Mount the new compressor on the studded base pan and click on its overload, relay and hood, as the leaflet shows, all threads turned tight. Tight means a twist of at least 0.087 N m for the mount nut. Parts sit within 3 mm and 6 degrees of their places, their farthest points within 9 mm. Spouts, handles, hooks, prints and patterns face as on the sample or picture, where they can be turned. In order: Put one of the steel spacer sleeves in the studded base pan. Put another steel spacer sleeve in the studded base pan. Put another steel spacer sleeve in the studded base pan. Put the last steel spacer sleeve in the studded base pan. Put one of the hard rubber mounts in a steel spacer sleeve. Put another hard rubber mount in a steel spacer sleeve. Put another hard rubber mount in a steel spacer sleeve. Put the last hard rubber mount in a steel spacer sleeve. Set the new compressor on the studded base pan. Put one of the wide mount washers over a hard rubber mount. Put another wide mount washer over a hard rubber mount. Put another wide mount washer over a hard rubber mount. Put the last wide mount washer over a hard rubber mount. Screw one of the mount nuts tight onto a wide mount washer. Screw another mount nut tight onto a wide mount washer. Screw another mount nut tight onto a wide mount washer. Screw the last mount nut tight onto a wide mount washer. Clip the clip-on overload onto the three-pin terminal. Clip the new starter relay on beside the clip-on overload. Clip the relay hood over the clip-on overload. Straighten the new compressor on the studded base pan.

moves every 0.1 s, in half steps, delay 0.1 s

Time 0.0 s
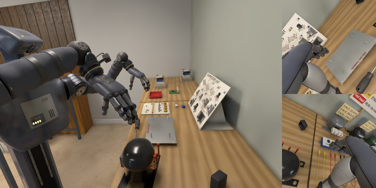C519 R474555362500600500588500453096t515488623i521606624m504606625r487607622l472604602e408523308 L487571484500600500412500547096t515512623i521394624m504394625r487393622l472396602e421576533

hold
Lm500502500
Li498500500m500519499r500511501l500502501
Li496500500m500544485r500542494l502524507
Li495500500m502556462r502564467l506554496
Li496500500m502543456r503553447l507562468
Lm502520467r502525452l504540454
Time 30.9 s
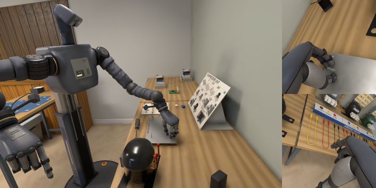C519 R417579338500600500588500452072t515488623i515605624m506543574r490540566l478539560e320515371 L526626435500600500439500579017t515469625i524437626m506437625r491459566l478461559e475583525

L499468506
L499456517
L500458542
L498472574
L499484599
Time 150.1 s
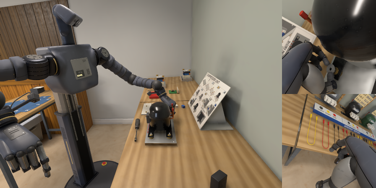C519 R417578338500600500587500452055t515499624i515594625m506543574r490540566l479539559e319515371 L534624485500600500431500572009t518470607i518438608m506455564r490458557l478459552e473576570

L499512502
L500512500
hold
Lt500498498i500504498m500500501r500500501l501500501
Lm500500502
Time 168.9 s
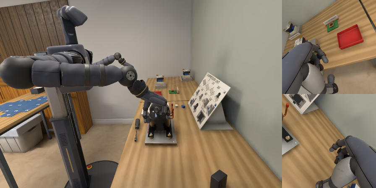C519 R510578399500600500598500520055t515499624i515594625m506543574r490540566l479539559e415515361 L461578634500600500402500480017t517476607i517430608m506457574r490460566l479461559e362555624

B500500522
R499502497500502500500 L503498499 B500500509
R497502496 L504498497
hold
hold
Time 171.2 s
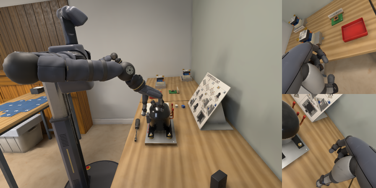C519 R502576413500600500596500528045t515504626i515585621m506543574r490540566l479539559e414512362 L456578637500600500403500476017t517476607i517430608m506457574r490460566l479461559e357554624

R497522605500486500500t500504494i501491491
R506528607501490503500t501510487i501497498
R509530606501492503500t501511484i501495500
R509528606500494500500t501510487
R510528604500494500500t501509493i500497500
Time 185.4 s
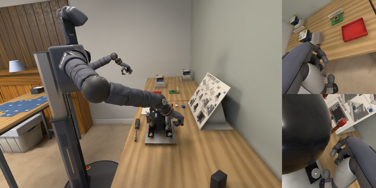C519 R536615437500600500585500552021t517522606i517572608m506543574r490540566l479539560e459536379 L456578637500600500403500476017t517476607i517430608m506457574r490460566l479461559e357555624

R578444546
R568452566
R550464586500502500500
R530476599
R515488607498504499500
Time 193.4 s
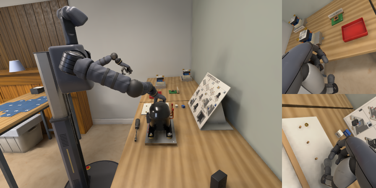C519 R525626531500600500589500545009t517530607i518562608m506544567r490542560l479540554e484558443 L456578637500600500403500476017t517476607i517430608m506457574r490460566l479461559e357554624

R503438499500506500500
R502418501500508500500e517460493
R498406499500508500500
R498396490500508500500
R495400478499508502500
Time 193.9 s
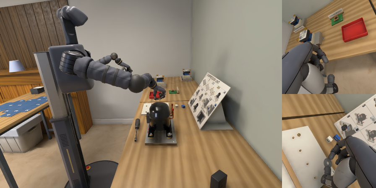C519 R525606531500600501592499539009t517530607i518562608m506544567r490542560l479540554e488548440 L456578637500600500403500476017t517476607i517430608m506457574r490460566l479461559e357554624

R488412455499510502500e511456459
R483430434500512500500i500496498
R479456415498520499500t500502498i501495497
R474478401499526502500t500503498m500500499r500500499l500501499
R471494398499526502500m500500498
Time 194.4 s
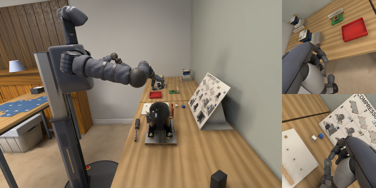C519 R521587515501600500596499527009t518529607i518562608m506544567r490542560l479540554e488541425 L456578637500600500403500476017t517476607i517430608m506457574r490460566l479461559e357554624

R474500397499522502500r500500498l500501498e473494416
R474502397499518502500e468490414
R473502394500518500500m500500499e461488415
R472502396498518499500
R472502396497518501500
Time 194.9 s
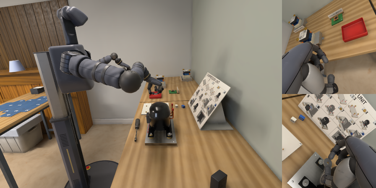C519 R514587487501600501600499508009t518530607i518562608m506544565r490542558l479541552e479539402 L456578637500600500403500476017t517476607i517430608m506457574r490460566l479461559e357554624

R472502396499518502500
R474500397499518502500
R473500399500520500500
R472502400500522500500
R474510406499524502500
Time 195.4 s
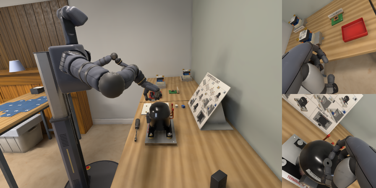C519 R507587460501600500600500490009t518530607i518562608m506544565r490542558l479541552e461535381 L456578637500600500403500476017t517476607i517430608m506457574r490460566l479461559e357554624

R479520415499526502500
R481542424500522500500
R483566434500514500500
R487586454500510500500
R494594475500510500500e502520505
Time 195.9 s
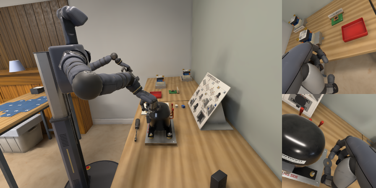C519 R502598439500600500596500472009t518530607i518562608m506544565r490542558l479541552e448532372 L456578637500600500403500476017t517476607i517430608m506457574r490460566l479461559e357554624

R497586492498508499500e517526515
R501570498498508499500
R500552500
R500532500500504500500
R498514499
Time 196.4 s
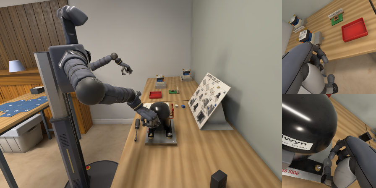C519 R501617437500600500594500466009t518530607i518562608m506544565r490542558l479541552e452538375 L456578637500600500403500476017t517476607i517430608m506457574r490460566l479461559e357554624

hold
hold
hold
hold
R500510500
R501520498
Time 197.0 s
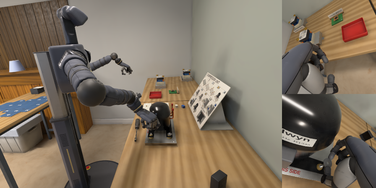C519 R501619437500600500594500465009t518530607i518562608m506544565r490542558l479541552e452539375 L456578637500600500403500476017t517476607i517430608m506457574r490460566l479461559e357554624

R501524498
R501524498
R498520499
R498516499
R500512500
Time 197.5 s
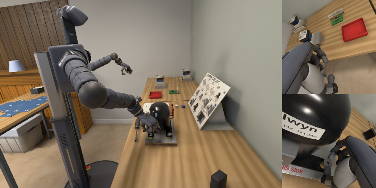C519 R501624437500600500594500465009t518530607i518562608m506544565r490542558l479541552e452541377 L456578637500600500403500476017t517476607i517430608m506457574r490460566l479461559e357554624

R500512500
hold
hold
hold
Rt500501499i500497499
Rt499500500i500499500
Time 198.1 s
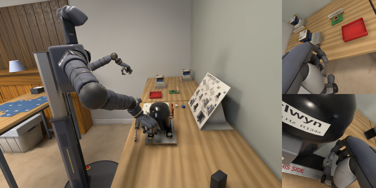C519 R501626437500600500594500465009t518530607i518562608m506544565r490542558l479541552e453542377 L456578637500600500403500476017t517476607i517430608m506457574r490460566l479461559e357554624

Rt500498500i500502500
Rt500497500i500503500
Rt500495500i500506500m500500501
Ri499506500m500499505r500499504l500500503
Rm500499507l500499503
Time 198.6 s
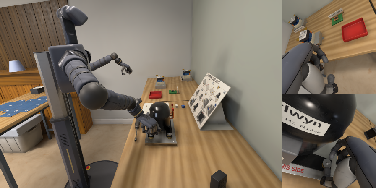C519 R501626437500600500594500465016t517525607i518567608m506544566r490542558l479541553e453542377 L456578637500600500403500476017t517476607i517430608m506457574r490460566l479461559e357554624

Rt500499499m500499507
Rm500500505r500500502l500500502
Rr500500502l500500502
R500496500
R500488500r500500502l500500502
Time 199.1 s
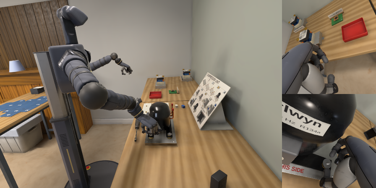C519 R501626437500600500594500465017t517524606i517569608m506543574r490541563l478540557e452542377 L456578637500600500403500476017t517476607i517430608m506457574r490460566l479461559e357554624

R500482500r500500502
R500480500
R502484501r500500502
R502492501r500499501l501499502
hold
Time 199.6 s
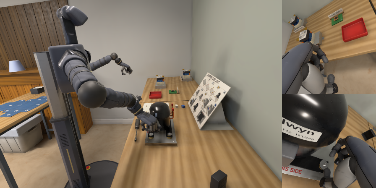C519 R501622437500600500594500465017t517524606i517569608m506543574r490541566l478540558e452540376 L456578637500600500403500476017t517476607i517430608m506457574r490460566l479461559e357554624

Rl500499501
hold
R495498502t500505500i500495499
R485494504
R471492510500494500500i500496500l501500500
R456492514500482500500t500500499i500498499
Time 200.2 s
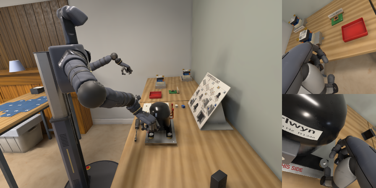C519 R498621438500600500594500467011t517528606i518565607m506543574r490540566l478539560e451540375 L456578637500600500403500476017t517476607i517430608m506457574r490460566l479461559e357554624

R443492526500476500500t500507497i501492496m500500498r500501498l501500498
R435490540500474500500t500499500i500499500m500500501r499500500l500499500
R442492552500476500500t500506499i501493498m500500499r500500499l500500499
R461496559499480502500t500498502i499504503m500500502r500500501l500500501e525524521
R481500559499478502500
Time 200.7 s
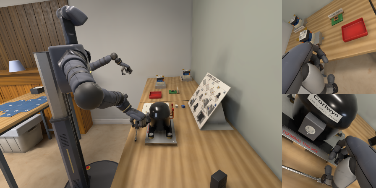C519 R484619449500600500599500487004t517532605i518560606m507543573r490540565l479539559e451543376 L456578637500600500403500476017t517476607i517430608m506457574r490460566l479461559e357554624

R491502556500470500500t500497501i499505502
R493502552502464501500
R495502553502464501500
R501502563500462500500
R501504580502462501500
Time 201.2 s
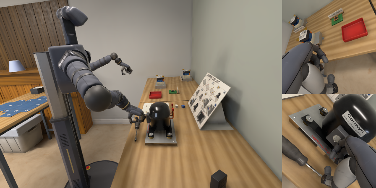C519 R481619462501600501599499516009t517530606i518563608m507543575r490540566l479539559e456546380 L456577636500600500403501477017t517476607i517430608m506457574r490460566l479461559e357554624

R508512599499460502500e552528554 L504506506
R509508597497460501500 L503506508
R502504589497460501500
R498502583500462500500 L498496495
R500502580502464501500
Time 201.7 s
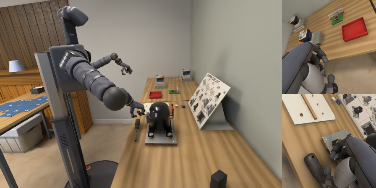C519 R483621487500600499586500551009t517530606i517565608m507543575r490540566l479539559e469553396 L456578637500600500403500476017t517476607i517430608m506457574r490460566l479461559e357555624

R503504577502468501500e537504553
R504504566500468500500e534496545
R503502550500466500500e527490533
R502502538502464501500e522486524
R503502535502462501500
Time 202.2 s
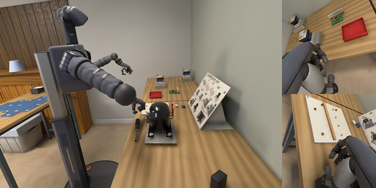C519 R483622503500600500566500575009t517530606i517565608m507543575r490540566l479539559e477552407 L456578637500600500403500476017t517476607i517430608m506457574r490460566l479461559e357554624

R506504538500466500500
R511504547500476500500
R521508559502480501500
R533512571502480501500
R543514572500478500500e533482575
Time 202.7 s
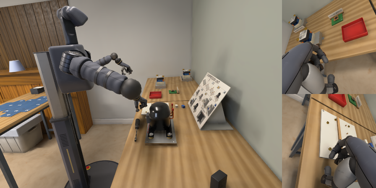C519 R488624517500600500546500589009t517530606i517565608m507543575r490540566l479539559e483550419 L456578637500600500403500476017t517476607i517430608m506457574r490460566l479461559e357554624

R549516561500478500500e530476572
R546514542501482498500e522476552
R534510525501488498500
R521504512
R509502504500498500500
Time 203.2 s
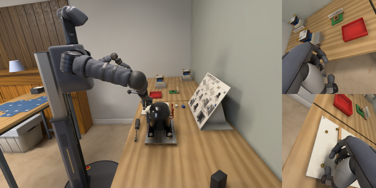C519 R498627528500600499533500594009t517530606i517565608m507543575r490540566l479539559e488545432 L456578637500600500403500476017t517476607i517430608m506457574r490460566l479461559e357554624

hold
hold
hold
R499508497500498500500
R498520495
R498530495
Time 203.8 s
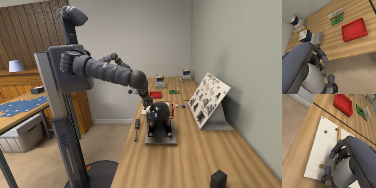C519 R498628528500600500532500595009t517530606i517565608m507543575r490540566l479539559e488546432 L456578637500600500403500476017t517476607i517430608m506457574r490460566l479461559e357554624

R499534497
R500530500
R500524500
R500514500
hold
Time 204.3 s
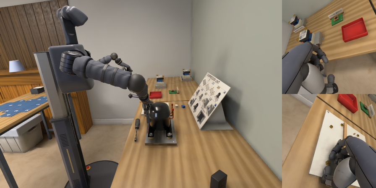C519 R498635528500600500532500595009t517530606i518564607m507543575r490540566l479539559e487550434 L456578637500600500403500476017t517476607i517430608m506457574r490460566l479461559e357554624

hold
R499504497500498500500t500505501i500496501
hold
Rt500504500
Rt500502500i500495501
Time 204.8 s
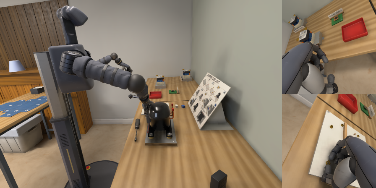C519 R498635528500600500531500595003t517534607i518561608m507543575r490540566l479539559e487550433 L456578637500600500403500476017t517476607i517430608m506457574r490460566l479461559e357554624

hold
Rt500501500i500495500
Rt500502500i501495500
Rt500503500i501495500
Rt500500499i500499499m500500499
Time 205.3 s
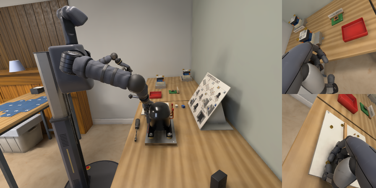C519 R498635528500600500531500595000t517535607i519556608m507543575r490540566l479539559e487550434 L456578637500600500403500476017t517476607i517430608m506457574r490460566l479461559e357554624

Rt501502498i501497498m500500497r500500497l500500498
hold
Rt501504498i501496499m500500497l501500497
Ri500496499m500500497r500500497l501501497
Rm500500497
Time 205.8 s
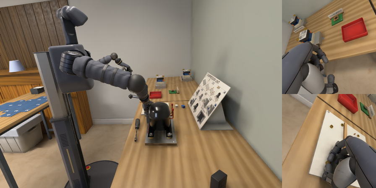C519 R498635528500600500531500595000t518535606i519556607m507543571r490540562l479539556e487550433 L456578637500600500403500476017t517476607i517430608m506457574r490460566l479461559e357554624

Rm500500497r500500497l500500498
Rm500500497r500500497l500500498
hold
Rm500500497r499501498l500501498
R499502497
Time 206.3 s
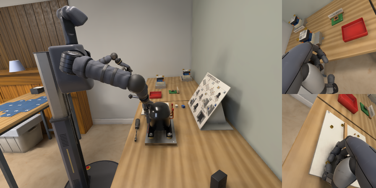C519 R498635528500600500531500595000t518535606i519556607m507544566r490540558l479540553e487550433 L456578637500600500403500476017t517476607i517430608m506457574r490460566l479461559e357554624

R499496497
R501490498
R500484500m500501499r500502499l500501499
R500478500
R500472500
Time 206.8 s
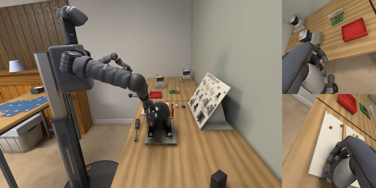C519 R497632527500600500531500595000t518535606i519555608m507544564r490542557l478541552e488548433 L456578637500600500403500476017t517476607i517430608m506457574r490460566l479461559e357554624

R500470500
R500474500
R500482500
R500492500
hold
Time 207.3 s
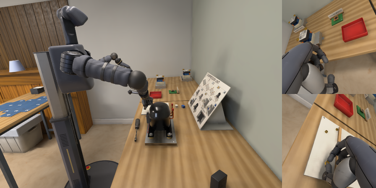C519 R498627527500600500531500595000t518535606i519555608m507544564r490543557l478542552e488545431 L456578637500600500403500476017t517476607i517430608m506457574r490460566l479461559e357554624

hold
R500490500500502500500
R500476500e505482498
R500456500500504500500
R500438500500504500500
R500418500500506500500
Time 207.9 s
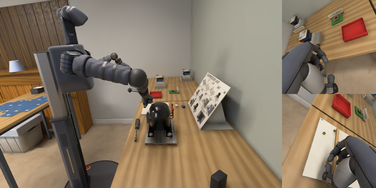C519 R498620527500600500533500594000t518535606i519555608m507544564r490543557l478542552e490540430 L456578637500600500403500476017t517476607i517430608m506457574r490460566l479461559e357554624

R501404498500508500500
R503398490500508500500e507434477
R506400478499506502500
R514412456499508502500
R521430433500510500500
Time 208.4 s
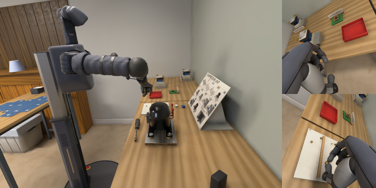C519 R499595524500600500539500592000t518535606i519555608m507544564r490543557l478542552e490525422 L456578637500600500403500476017t517476607i517430608m506457574r490460566l479461559e357554624

R526456413500516500500
R530478401499522502500
R531492397499522502500e458488416
R532498400500518500500e454490420
R532500400500516500500e449496425
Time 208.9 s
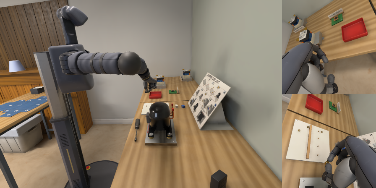C519 R506587500500600500554500584000t518535606i519555608m507544564r490543557l478542552e480520400 L456578637500600500403500476017t517476607i517430608m506457574r490460566l479461559e357554624

R530502399500514500500e446496428
R531502397500514500500e445496434
R531500397498516499500e444498440
R531500397497516501500e444500445
R532500400499514502500e445500449
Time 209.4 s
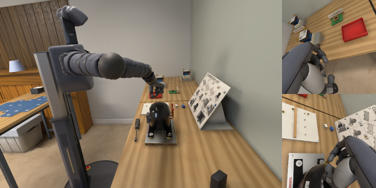C519 R515587473500600500565500576000t518535606i519555608m507544564r490543557l478542552e465520382 L456578637500600500403500476017t517476607i517430608m506457574r490460566l479461559e357554624

R533500398500516500500e446500456
R533502398500518500500e447500462
R530510399500520500500e453502469
R528524405498522499500e460504477
R525548419498520499500
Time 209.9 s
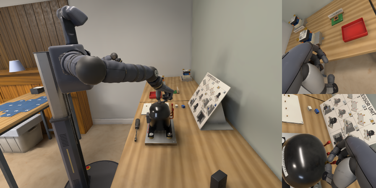C519 R523588447500600500577500564000t518535606i519555608m507544564r490543557l478542552e452520373 L456578637500600500403500476017t517476607i517430608m506457574r490460566l479461559e357554624

R520570434500514500500
R514588458500510500500
R508596479500508500500
R503588495500506500500
R501572498498506499500
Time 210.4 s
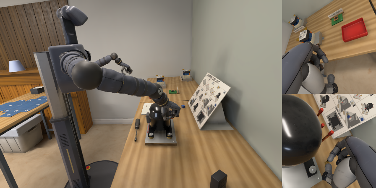C519 R527609434499600500583500555000t518535606i519555608m507544564r490543557l478542552e454525374 L456578637500600500403500476017t517476607i517430608m506457574r490460566l479461559e357554624

R499548502t500504499i501496498
R497530501500504500500
R498514499
hold
hold
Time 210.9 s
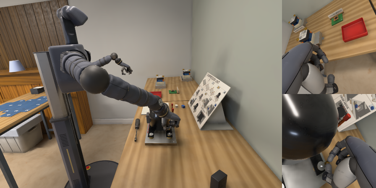C519 R527619434499600500585500552000t518535607i519555608m507544564r490543557l478542552e456528376 L456578637500600500403500476017t517476607i517430608m506457574r490460566l479461559e357554624

hold
R500508500
R503516499e512502508
R503522499e512502508
R503518499
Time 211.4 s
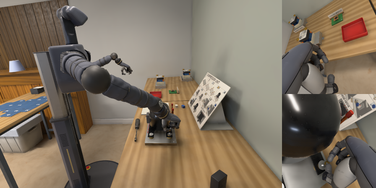C519 R528621434500600500585500552000t518535607i519555608m507544564r490543557l478542552e458528377 L456578637500600500403500476017t517476607i517430608m506457574r490460566l479461559e357554624

R499512497
hold
hold
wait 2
R500502500
R500506500
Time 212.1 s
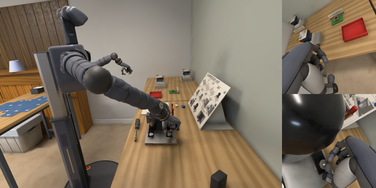C519 R528623434499600500585500552000t518535607i519555608m507544564r490543557l478542552e458529378 L456578637500600500403500476017t517476607i517430608m506457574r490460566l479461559e357554624

R500508500
R500506500
R500504500
hold
hold
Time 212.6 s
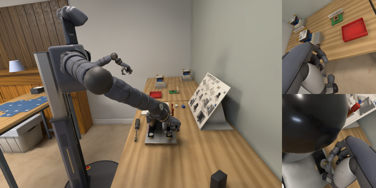C519 R528624434500600500585500552000t517535607i519555608m507544564r490543557l478542552e459530378 L456578637500600500403500476017t517476607i517430608m506457574r490460566l479461559e357554624

R499504502t500502499i500498499
R497508501t501500500i500499500
R497510501t500498500i500502500
R497510501i500502500
R497510501i500502500
Rt500499500
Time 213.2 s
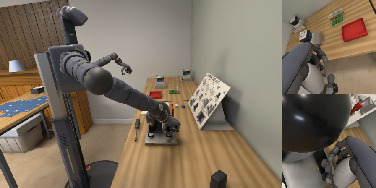C519 R527626434499600500585501552002t517533607i519557608m507544564r490543557l478542552e459530378 L456578637500600500403500476017t517476607i517430608m506457574r490460566l479461559e357554624

hold
hold
R484500506
R472500509t500501500
R489500486
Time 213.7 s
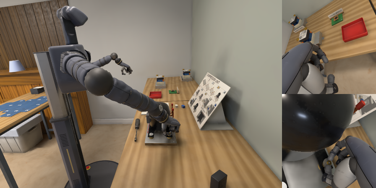C519 R525626435500600500585500553004t517533607i519559608m507544564r490543557l478542552e457531377 L456578637500600500403500476017t517476607i517430608m506457574r490460566l479461559e357554624

R519498460
R539500470t500501500
R543502489498502499500i500496498
R513502533i500500499m500500502r500499502l500499501
R482500547m500499505r500500503l500500503
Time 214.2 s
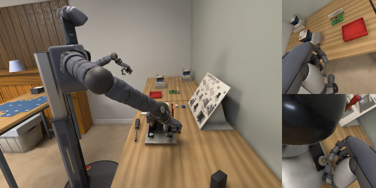C519 R530626433500600500585500553002t517534607i519557607m507544564r490543557l478542552e460531379 L457578637500600500403500476017t517476607i517430608m506457574r490460566l479461559e357554624

R460498528t501501500m500500506r500500504l501498505
R457498506t507501500m500499505
R489498477t507502500 L496502505
R521500457t502501500m500500502r500500502l500500502e504480500
R541502471t499500500i499501501m500500502l500500502e521484512
